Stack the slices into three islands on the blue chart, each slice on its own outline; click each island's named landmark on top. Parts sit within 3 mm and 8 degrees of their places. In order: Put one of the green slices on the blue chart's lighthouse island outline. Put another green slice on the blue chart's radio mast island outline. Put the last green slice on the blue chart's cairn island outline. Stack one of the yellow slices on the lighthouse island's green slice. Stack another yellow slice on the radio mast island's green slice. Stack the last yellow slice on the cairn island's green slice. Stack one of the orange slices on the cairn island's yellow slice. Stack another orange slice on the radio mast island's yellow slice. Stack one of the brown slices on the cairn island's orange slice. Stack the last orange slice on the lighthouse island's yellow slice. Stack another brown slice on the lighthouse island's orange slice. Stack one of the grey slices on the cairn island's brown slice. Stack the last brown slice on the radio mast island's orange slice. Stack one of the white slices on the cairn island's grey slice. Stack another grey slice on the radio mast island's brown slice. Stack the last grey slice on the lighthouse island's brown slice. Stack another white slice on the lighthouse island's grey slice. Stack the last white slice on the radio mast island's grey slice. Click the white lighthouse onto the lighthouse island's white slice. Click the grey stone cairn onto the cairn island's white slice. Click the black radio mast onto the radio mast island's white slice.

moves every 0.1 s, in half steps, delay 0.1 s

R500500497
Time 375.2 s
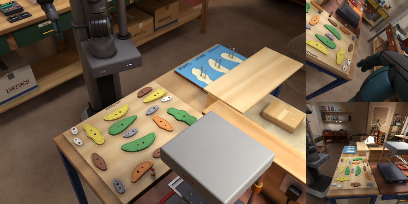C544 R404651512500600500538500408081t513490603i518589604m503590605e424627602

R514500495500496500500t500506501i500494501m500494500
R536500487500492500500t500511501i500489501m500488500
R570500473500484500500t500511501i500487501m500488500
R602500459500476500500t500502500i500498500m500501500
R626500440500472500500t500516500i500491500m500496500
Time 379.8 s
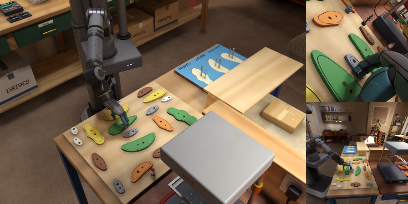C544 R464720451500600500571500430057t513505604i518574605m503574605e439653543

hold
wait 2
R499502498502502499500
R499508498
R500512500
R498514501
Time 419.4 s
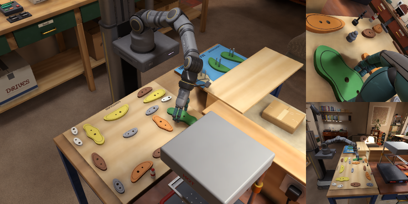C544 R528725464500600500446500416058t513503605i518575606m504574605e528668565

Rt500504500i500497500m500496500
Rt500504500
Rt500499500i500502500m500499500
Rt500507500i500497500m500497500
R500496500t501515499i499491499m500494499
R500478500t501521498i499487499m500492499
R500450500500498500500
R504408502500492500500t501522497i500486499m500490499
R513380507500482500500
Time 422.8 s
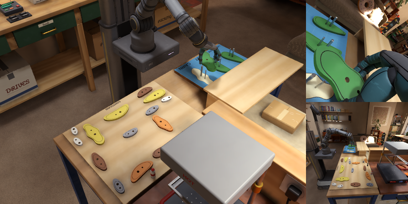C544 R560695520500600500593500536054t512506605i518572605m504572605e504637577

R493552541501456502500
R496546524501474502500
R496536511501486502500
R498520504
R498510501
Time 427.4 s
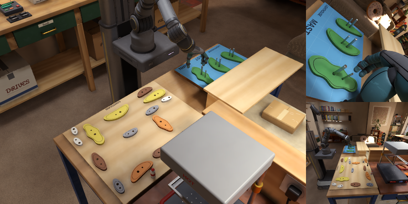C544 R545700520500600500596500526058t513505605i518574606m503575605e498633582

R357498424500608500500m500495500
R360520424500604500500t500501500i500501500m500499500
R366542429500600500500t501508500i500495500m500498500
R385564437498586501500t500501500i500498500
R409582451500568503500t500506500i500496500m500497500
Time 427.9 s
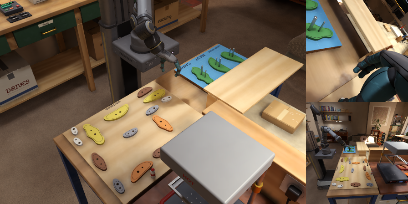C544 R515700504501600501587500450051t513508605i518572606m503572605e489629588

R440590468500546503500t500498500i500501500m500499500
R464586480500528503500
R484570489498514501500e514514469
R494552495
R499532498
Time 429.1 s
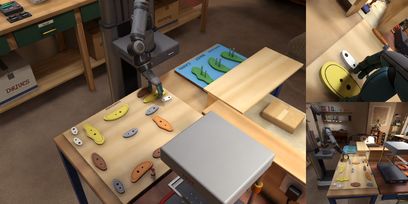C544 R500722497500600500564500423048t513509605i518570606m503570605e491632580

R502520499
R502516499
R502508499t500505500i500495500m500495500
hold
R500502500i500495500m500495500
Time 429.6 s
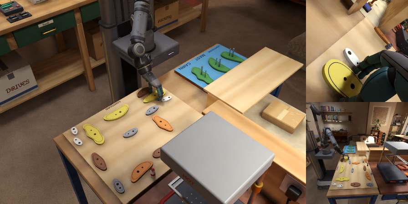C544 R501724497500600500564500423047t513510605i518569606m503569605e491633579

Rt500503500i500498500m500500499
Rt501512498i500493499m500498499
Rt501519496i499488498m500495499
Rt501520496i499487498m500494499
Rt501521495i499485497m500492498
R502488499
R501466502500498500500t502520496
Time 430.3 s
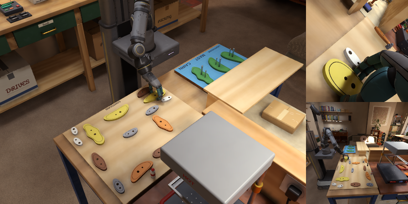C544 R501725497500600500564500423039t513514604i517566605m503565605e491633579

R517438512500484500500m500493499
R543414530500460500500
R575410551500432500500
R602424570501410502500t501519496i500487498
R619446582501400502500t501518497i500488498m501494499
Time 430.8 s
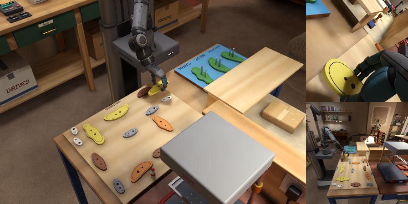C544 R507712501500600500577500437039t513514604i517566605m503565605e490630585

R630464589500398500500t501517497m501495499
R632476592502402499500t501516497i500489498
R634484591502406499500m500495499
R635492593502412499500
R635496593502420499500
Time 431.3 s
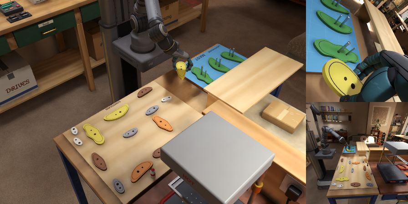C544 R537703521499600499599501511040t513513604i518566605m504565605e494630586

R634498594502428499500t501518497
R632498592502436499500
R632500592502444499500
R632500592502450499500
R630500592502458499500
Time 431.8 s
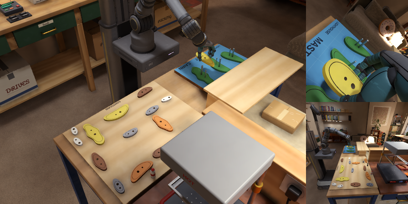C544 R566703541500600500581500558040t513513605i518566605m503565605e504634584

R626500587500466500500e564530498
R614500579500474500500e562532502
R601500571499480498500
R584502559500486497500
R570504547500492497500
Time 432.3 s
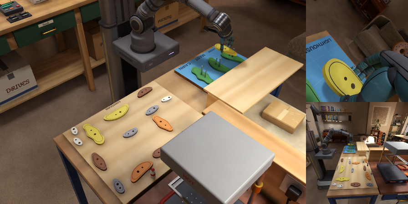C544 R590703557499600500567501575039t513513605i518566605m503565605e515640583

R553506535502496499500
R537510525
R521510514500498500500
hold
hold
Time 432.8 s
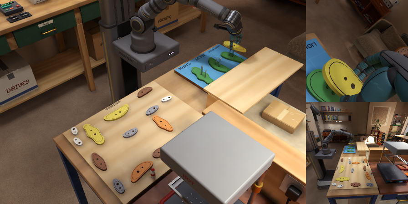C544 R601705565500600500563500577039t513513605i518566605m503565605e522644583

hold
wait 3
R498498497
hold
hold
hold
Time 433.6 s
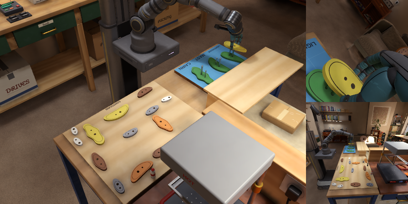C544 R602705565500600500563500578039t513513605i518566605m503565605e522644583

hold
R498502501499500498500
R497506502498500497500
R497510502t502518496i500488498
R497510500
R499512498
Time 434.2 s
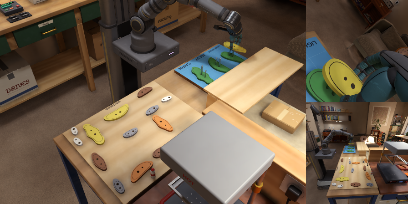C544 R601706566501600499563500578039t513513604i518566605m503565605e522644584

R499514498t502519496m500494498
R499514498
R499512498
R499508498i499487498m500494499
hold
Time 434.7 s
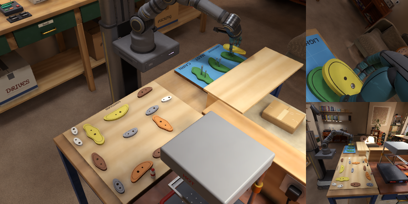C544 R602709566501600499563500578039t513513604i518566605m503565605e522644583

Rt502520496i499486498
hold
R499498498
R499500498
R499512498
R499526498t501519497i500487498
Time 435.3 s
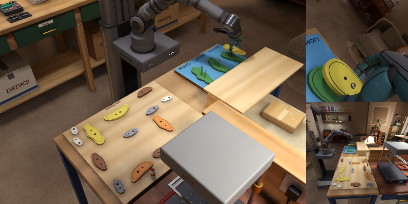C544 R602710565501600499563500578039t513514604i518566605m503565605e522644583

R499540498
R499546498
R499542498t501518496i499488498
R499530498t501516497m500495499
Ri499489498
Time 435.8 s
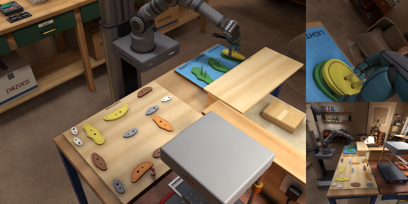C544 R602718565501600499563500578039t513514605i518566605m503565605e523646582

R499506498
Rt501517496i500488498m500494499
Rt501518496i500487498
hold
Rt501513498i500490499m500495499
Rt500504500i500497500m500499500
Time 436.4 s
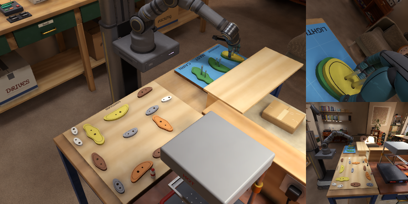C544 R602720565501600499563500578039t513514604i518566605m503565605e524647581

Rt500499500i500501500m500501500
Rt500499500i500501500m500501500
Rt500498500i500502500m500502500
Rt500498500i500502500m500503500
Rt500498500i500503500
Rt500498500i500501500
R500492500t500496500i500502500m500503500
R499472498t500496500i500502500m500504500
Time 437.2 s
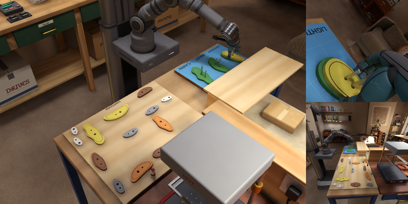C544 R602720565501600499563500578048t513509605i518571606m503569605e524647581

R495446496502502499500
R483416488502506499500
R465402474500512500500t499500500m501500500
R428424450500524500500t500501500
R395460427500536500500
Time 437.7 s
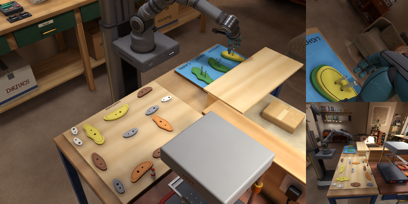C544 R599708564501600499565500576054t513506605i518572606m503573605e520642583

R373488411501544502500m500499500
R368498408501548502500
R366500406501548502500
R366500406500548500500
R366500406500546500500
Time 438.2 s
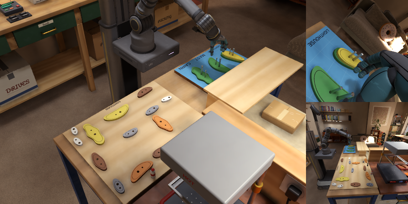C544 R571703544501600499587499549053t513507605i518572606m504572605e501632587

R368500408501546502500
R368500408501546502500
R368500408501546502500
R368500408500546503500
R368500408500548503500
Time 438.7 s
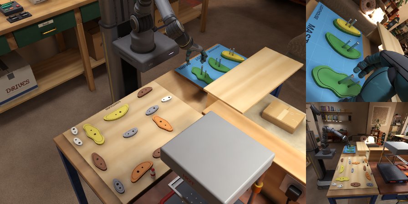C544 R545703527501600499598499519053t513507605i518572606m504572605e494630588

R369500407500548500500e492506476
R368500405500548500500
R369504407500546500500
R368504408500546503500
R368508408498546501500
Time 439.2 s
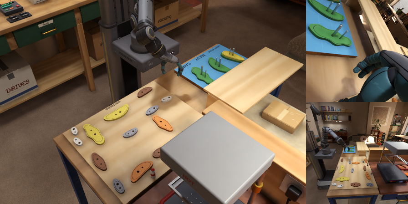C544 R516703507501600500599499483053t513507605i518572606m504572605e491632582

R368510408498548501500
R368514408500548500500
R370518408500548500500
R372526410500546500500
R377534413498544501500
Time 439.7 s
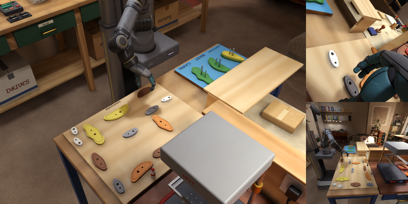C544 R484706485500600500585500447053t513507605i518572606m504572605e486641566

R392542422498540501500
R409546434498534501500
R432552451500526500500
R453554466500518500500
R474548480
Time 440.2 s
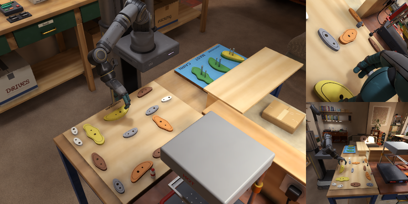C544 R463715471500600501568500427053t513507605i518572606m504572605e478653555

R486536488
R495520494498502501500
hold
hold
hold
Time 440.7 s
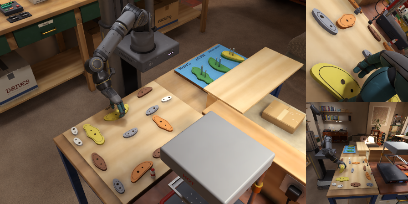C544 R460721469500600500566500425053t513507605i518572606m504572605e477656553

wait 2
R501500502
R502500503
hold
R503500500
hold
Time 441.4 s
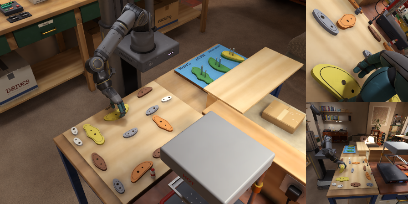C544 R460722469500600500566500425053t513507605i518572606m504572605e477655553

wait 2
R500510500
R500518500e505510494
R502518499
R502512499t500502500i500498500m500497500
Rt500504500i500496500m500495500
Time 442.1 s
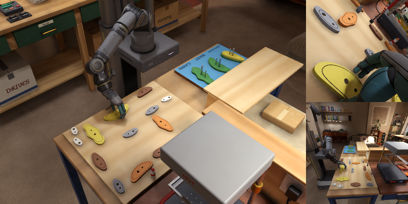C544 R460724469500600500566500425052t513507605i518572606m504572605e478657552

R500504500t500504500i500496500m500495500
Rt500504500i500495500m500495500
Rt500504500i500495500m500496500
Rt500501500i500499500m500499500
Rt500508499i500496499m500497499
Rt501516498i500491499m500495499
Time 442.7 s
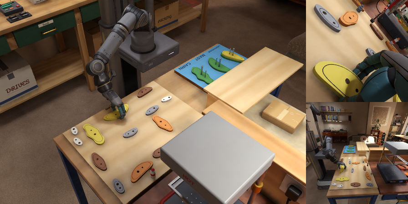C544 R460725469500600500566500425041t513513605i518566605m504567605e477657552

Rt501521496i499488498m500493498
hold
R503486500t501521496i499486498m500491498
R506464501
R522438506500508500500
R551418514500518500500
R584418523500528500500
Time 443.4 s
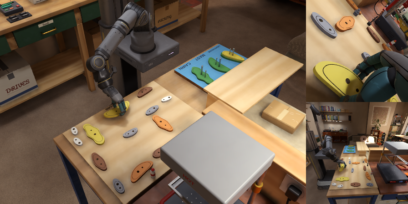C544 R464716470500600500563500422041t513513605i517566605m503566605e480652556

R613430531500536500500
R623450538500542500500
R624464543500544500500
R617476543500540500500
R606482542500536500500
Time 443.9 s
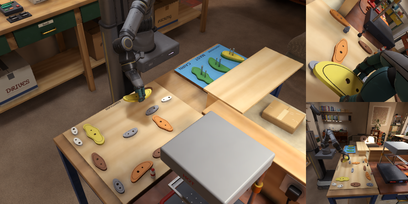C544 R486706476500600500540500408041t513513605i517566605m503566605e493639570

R593488539502532499500
R584492536502530499500e539484553
R577494534500528500500e540490548
R571494533500526500500e540494545
R570494534500524500500e540498542
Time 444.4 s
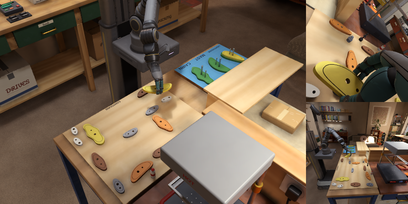C544 R507703485500600500515500401041t513513605i517566605m503566605e503633585

R568496536500524500500
R572498538500526500500
R575498541500528500500
R580498547502530499500
R584498553500532500500
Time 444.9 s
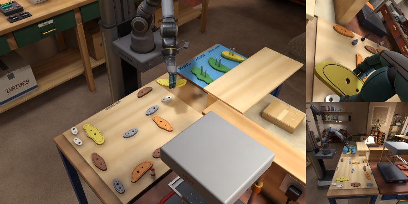C544 R521703493500600500498500400041t513513605i517566605m503566605e512634593

R591498561500536500500
R598498568500538500500
R603500577500542500500e579564573
R606500585500544500500e572572570
R611500594500548500500
